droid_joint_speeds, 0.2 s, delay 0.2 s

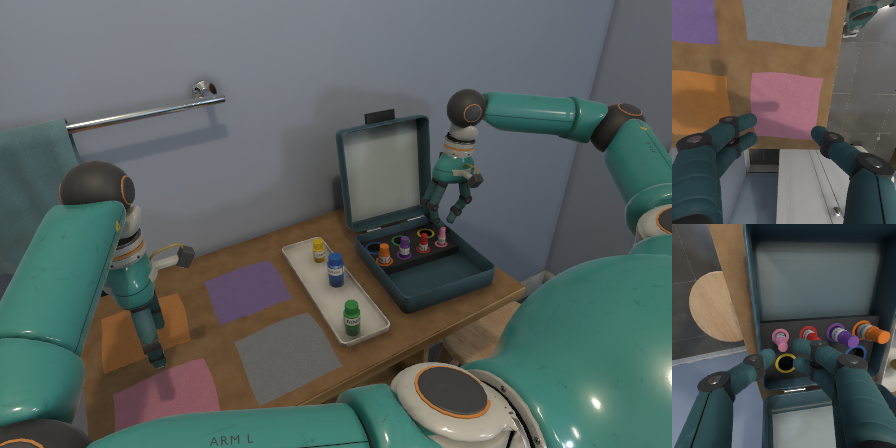R joints 119 78 -64 110 106 -93 -18, 502 -191 91, 1 12 -99, 19 97 12, 19, tips 0 -18 145, 12 17 147, -12 17 147. L joints 118 104 -64 101 -73 104 -157, 472 419 140, 0 1 -100, -99 11 0, 59, tips 0 39 145, 12 -38 147, -12 -38 146. Torso joints 270. Camera -40 427 593, 71 -45 -54, -56 -83 -5

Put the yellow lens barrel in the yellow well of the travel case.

[0.14, -0.41, -0.05, -0.31, -0.12, -0.11, 0.15, 0.73, 0.000, 0.000, 0.000, 0.000, 0.000, 0.000, 0.000, 0.000, 0.000, 0.00, 0.00, 0.00, 0.01, 0.00, 0.00, 0.01, 0.53, 0.000, 0.000, 0.000, 0.000, 0.000, 0.000, 0.000, 0.000, 0.000, 0.000]
